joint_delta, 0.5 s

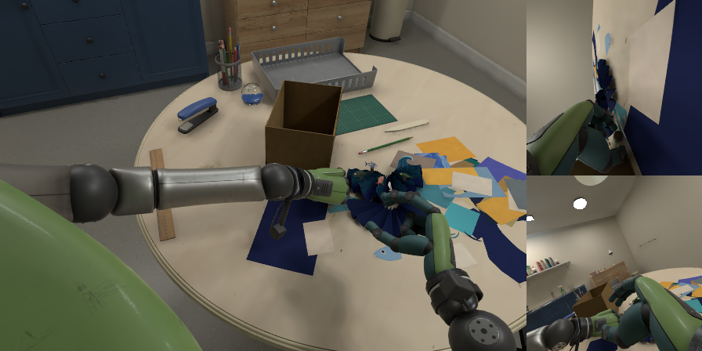R joints -5 24 -6 107 98 -27 -10, 512 -140 190, 29 91 -28, 91 -18 36, 39, tips 15 20 125, 24 73 125, 6 74 125, -10 40 66, -22 39 59. L joints 43 12 -67 61 14 -21 -27, 687 -5 15, 74 17 -65, -22 98 0, 18, tips 15 -24 124, 15 -69 125, 6 -44 74, -10 -40 66, -22 -39 60. Camera 73 -160 677, 62 34 -70, 47 -88 -1

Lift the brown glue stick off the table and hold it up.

R500500500500500500499501t500500500i500499500m500499500r500500500l500500500 L497502502503496499501494t500494501i500504500m500500500r500500500l500500500
